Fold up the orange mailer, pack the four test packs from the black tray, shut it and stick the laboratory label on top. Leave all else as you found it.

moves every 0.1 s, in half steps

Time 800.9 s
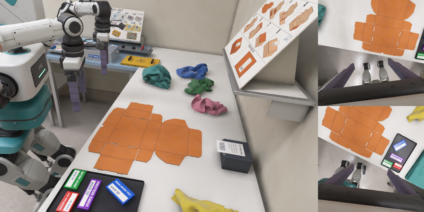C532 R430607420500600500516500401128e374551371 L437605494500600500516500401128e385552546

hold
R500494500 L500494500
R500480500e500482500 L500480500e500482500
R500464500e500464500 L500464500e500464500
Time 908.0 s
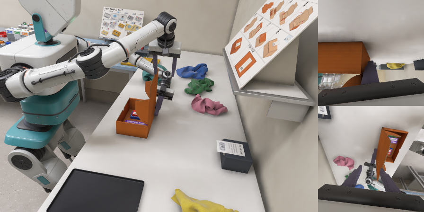C532 R509600480506591541401500515068e448566412 L503662485480545413598514485000e448611569

R468512504 L500500500
R448520508
R434532509498500500500
R434548509496500500500e495510446
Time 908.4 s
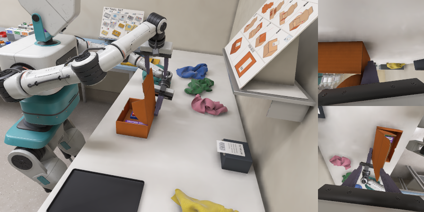C532 R500601482506591541401500515068e447567402 L503662485480545413598514485000e448611569

R442566507
R456582506494500500500 L502502500500500500500
R470590504492500500500 L502502500
R470576506490500500500
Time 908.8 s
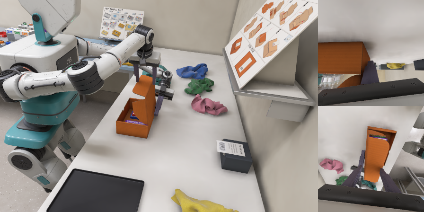C532 R487615484505592539401499515068e447571395 L503662485480545413598514485000e448611569

R468564504488500500500
R480540504490498498500
R494518500
R500504500
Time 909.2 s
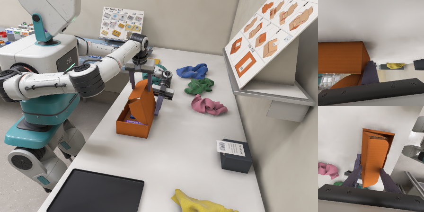C532 R482624484505594533401500515068e447573395 L503662485480545413598514485000e448611569

hold
R498506500498500500500
R482530502492500502500
R468556506484500502500
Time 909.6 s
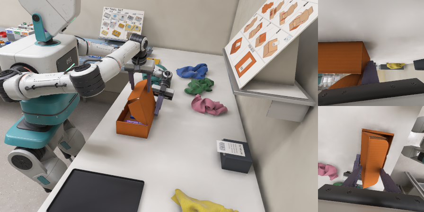C532 R481626485504595531401500515068e448573396 L503662485481545413598514485000e448611569

R466566506478500502500
R472562504478500500500
R478556504478500484497
R482554502478502470500
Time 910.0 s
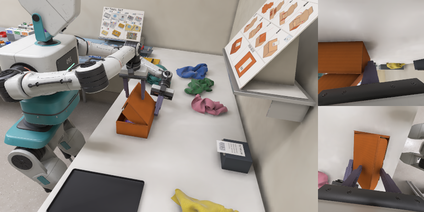C532 R474639486508599515401506514069e449573403 L503662485481545413598514485000e448611569

R484546502484502464500e494470530
R486540502490500466500
R490534502494500468500
R492528502498500478500
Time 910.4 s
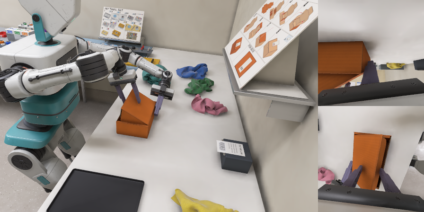C532 R471647486532595506406530514067e448567409 L503662485480545413598514485000e448611569

R490522502502500508500
R488518500504500536500
R490518500506500550500
R492518500508498550500
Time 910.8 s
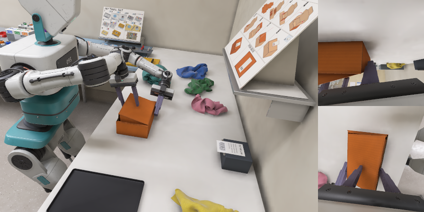C532 R469651487518598507403517515066e450573408 L503662485480545413598514485000e448611569

R494518500508498544500
R498518500506500534500
R500516500502500520500
R500512500
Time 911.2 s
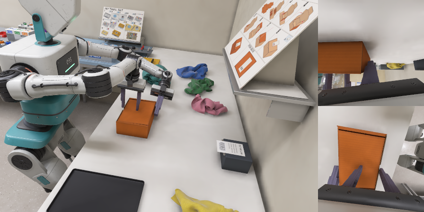C532 R468654487495599512401493515065e451581407 L503662485481545413598514485000e448611569

R500512500500500502503
hold
hold
R500510500
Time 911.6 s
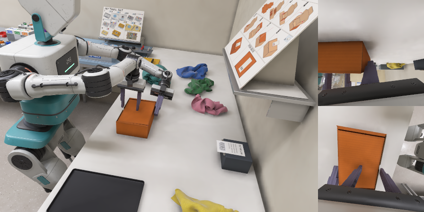C532 R468654487495599511401493515068e451581407 L503662485481545413598514485000e448611569

hold
hold
R530478484500500494500
R560450469500500484500
R580442455500502478500
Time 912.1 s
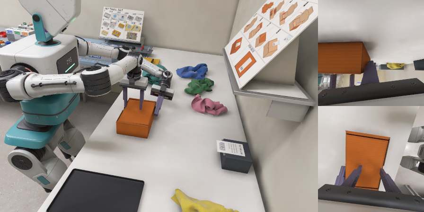C532 R475650483501599510401499515069e450578405 L503662485480545413598514485000e448611569

R586452449500502474465
R593464443498502472500
R595472441496502470500
R595478441494504468500e486478470
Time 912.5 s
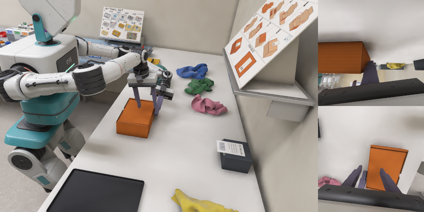C532 R494641471521597509403519516067e448573397 L503662485480545413598514485000e448611569

R595482441494504468500
R597484439494504468500
R597488439492504466500
R597492439492504464500
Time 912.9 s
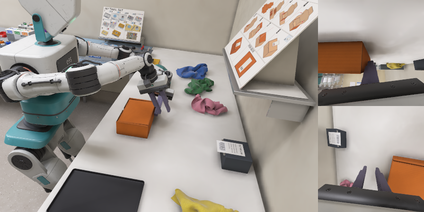C532 R515638457544590503411543517034e446571391 L503662485481545413598514485000e448611570

R597494441492504464500
R599500439490504464500
R597504441488502462500
R595512441488502462500
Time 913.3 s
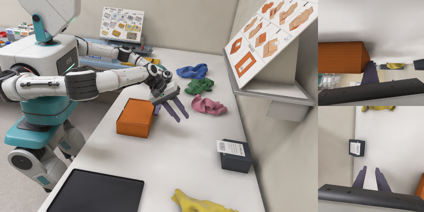C532 R536637444566575495427566515034e445574388 L503662485481545413598514485000e448611570

R593518441488504460500
R591528443488504460500
R584538449490502462500
R570540457492502468500
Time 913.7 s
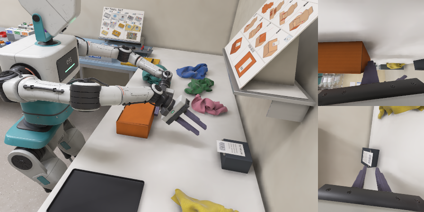C532 R555643430584552488448585509034e448584388 L503662485481545413598514485000e448611570

R554538467494502476500e510546518
R530524482496500486500e506524514
Re502510504
hold
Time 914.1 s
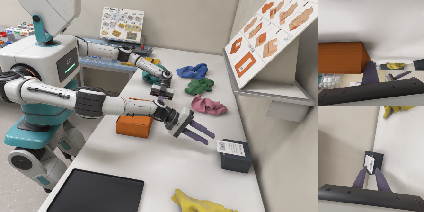C532 R562648426590542486458591506034e449591391 L503662485481545413598514485000e448611570

hold
R536518494500502500500 L500466506
R566534489 L500434514502500500500
R558530493 L492426522508500494500
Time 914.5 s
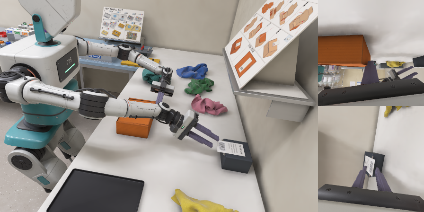C532 R570652424589542485458591507034e451595396 L503655487481545413598514486000e448607572

R536514494 L476438524516502490518e478438548
R516502498 L458460528526502482500e465434558
R504498500500500500466e500498506 L446486527534502476500e455436560
R500496502e500498500 L448500524532502478500e460446548
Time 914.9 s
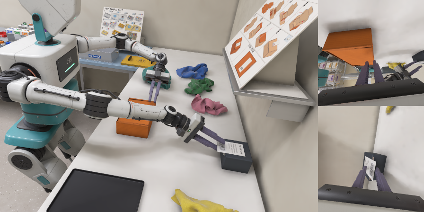C532 R574653423589542485458591507034e451598401 L495646492487562423599503487018e441594585

R500494502 L458502518524502484500
R502494498 L478502508514502492500
R502494498 L492500502
R502492498
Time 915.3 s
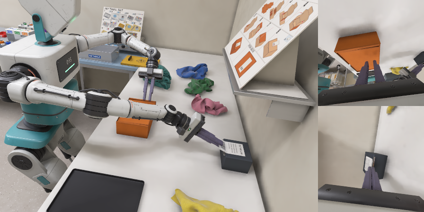C532 R575652424589542485458591507000e451598401 L489646495492572431599497486018e437588589

R504482498 L500500500500500500500
R514460498
R524440496
R530424496
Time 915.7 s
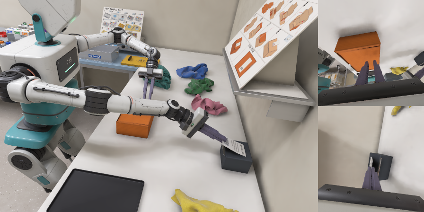C532 R577644423589542485458591507000e452595402 L489646495493572431599497486018e437588589

R532416496
R526416498
R510426500
R474452516502500502500
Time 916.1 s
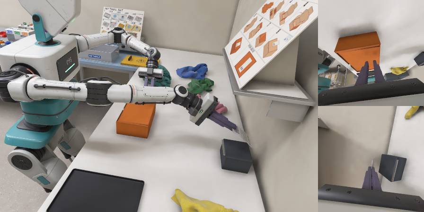C532 R582627422589542485458591507000e452588406 L489646495492572431599497486018e437588589

R440478529502500504500
R420492539502500506500
R408500545502500510500e482452458
R402504549502498510500e484456468
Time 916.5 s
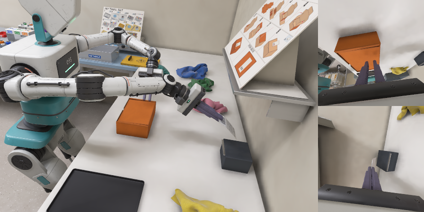C532 R566623431587547486454588508000e449578396 L489646495492572431599497486018e437589589

R402504549502498510500
R402504549502500512500
R402504551502500514500
R400502551502500514500
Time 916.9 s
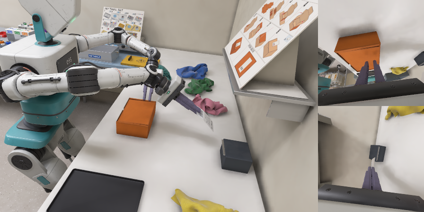C532 R545624442584554488447584509000e445571391 L489646495492572431599497486018e437589589

R400502551502500514500
R400504551502500514500e492470512
R402504551502500514500
R400504551502500516500
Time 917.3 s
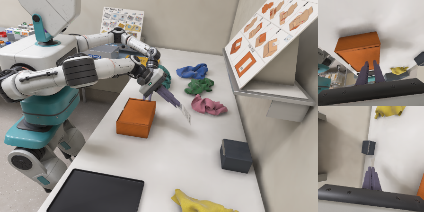C532 R524624453578561489439579510000e444565393 L489646495492572431599497486018e437589589

R400506551502500516500
R400506551500500514500
R400508551500500514500
R402508551502500512500e500480540
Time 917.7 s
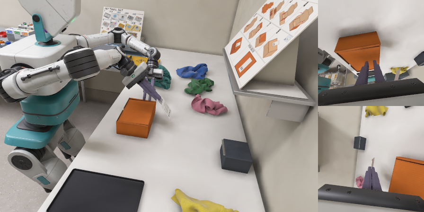C532 R505625463572568490432573510000e444561399 L489646495492572431599497486018e437589589

R402508551502500510500
R408508547500500508500
R420510541500500508500
R446506527
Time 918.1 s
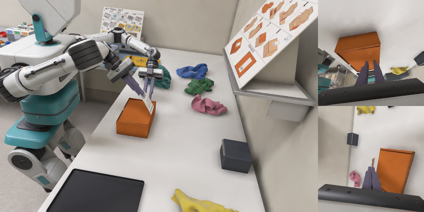C532 R484626474568573490428568510000e444558409 L489646495492572431599497486018e437588589

R476502512
R496502502
hold
hold
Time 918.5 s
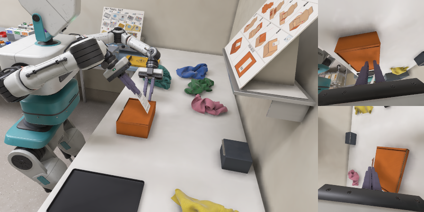C532 R479627477567574490427567511000e444558411 L489646495492572431599497486018e437588589

hold
R498522500
R494544500
R480550502
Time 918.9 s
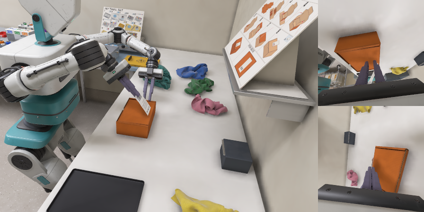C532 R479632477567574490427567511000e445560412 L489646495492572431599497486018e437588589

R464546506 L500500496
R460552506 L496502474
R466556504 L492506450
R478548502 L491512430
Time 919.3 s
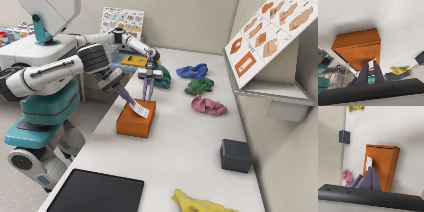C532 R471643478567574490427567511000e447565418 L489647490492572431599497486018e439588586

R488534502 L491516424
R494524500 L491520432
R496518500 L492522448
L496524470
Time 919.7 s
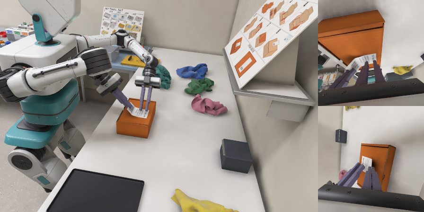C532 R470649478567574490427567511000e448568420 L486651475492572431599497486018e445589579

R498502500500498502516 L500522490
L502514500
R496500502 L502514502
R492502502500500500500
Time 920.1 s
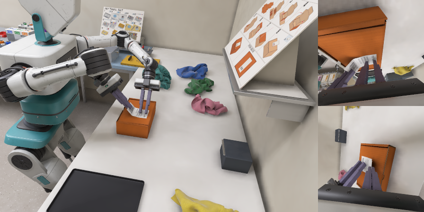C532 R470649478567574490427567510001e448568420 L486653474492572431599497486018e445591578

R486500504
R480498504
R472498504
R462496504e494490520
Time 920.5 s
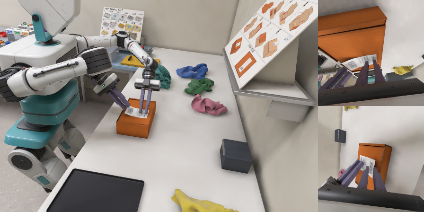C532 R465649479567574491427567510016e448568423 L486653474492571430599497486018e445591578

R458488498500500502500 L500512502e502492496
R466472464502500514500 L498500502e500484498
R479458426504500526500 L490488502e496484504
R491456406506500536500 L468482504e486484518
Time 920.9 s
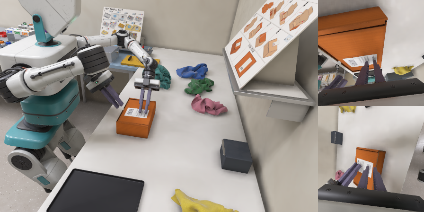C532 R457643472559580492421560511016e447564412 L486652474492572431599497486018e445589578

R499460402504500544500 L444486505
R507464402504500548500 L438500509
R511468404506500548500 L446510507
R509474418506502542500 L468518504
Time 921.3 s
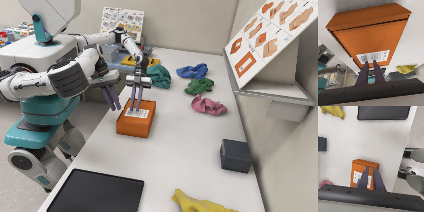C532 R458635451529596497405529513016e438567378 L474651476493572431599497486018e440586585

R507480436502500532500 L490524502
R504488466500500518500 L500518502
hold
L502494502
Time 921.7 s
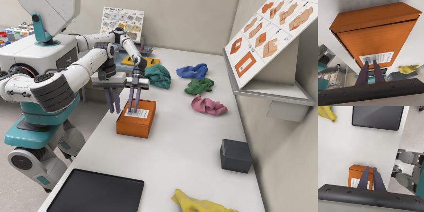C532 R458632442514599499402514514016e434570369 L472653476493571430599497486018e440588585

R502502500 L502472506
L504442528
L505426554
L507436578
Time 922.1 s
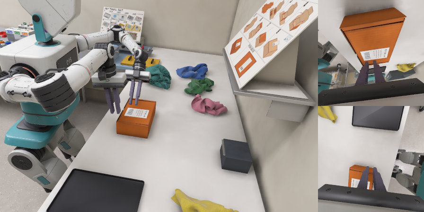C532 R458632442514599499402514514016e434570369 L473643482493572431599497486018e435584590

L509452590e448492544
L509462596e448496540
L509468598e450502536
L507472598e456508530
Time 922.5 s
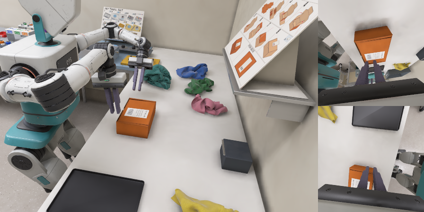C532 R458632442514599498402514514016e434570370 L475634500493572431599497486018e424584599

L509472596e458504526
L507478584
L505484564
L504490534
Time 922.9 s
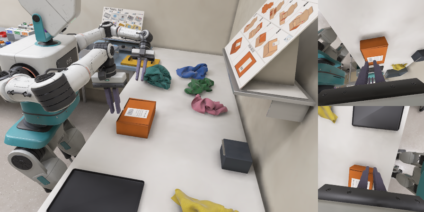C532 R458632442514599498402514514016e434570370 L477629520493572431599497486018e416585603

hold
hold
hold
L500502500
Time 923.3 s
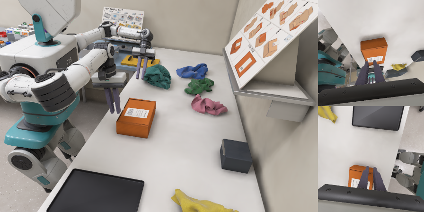C532 R458632442514599498402514514016e434570370 L477628522492572431599497486018e416585604

hold
hold
hold
hold
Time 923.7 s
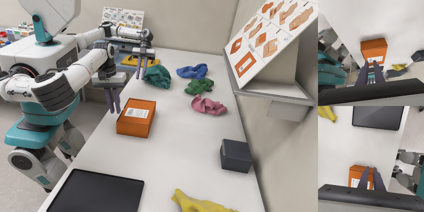C532 R458632442514599498402514514016e434570370 L477628522492572431599497486018e416585604

hold
hold
hold
hold
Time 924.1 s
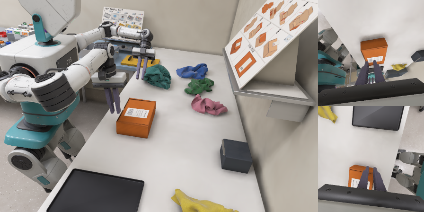C532 R458632442514599498402514514016e434570370 L477628522492572431599497486018e416585604

done
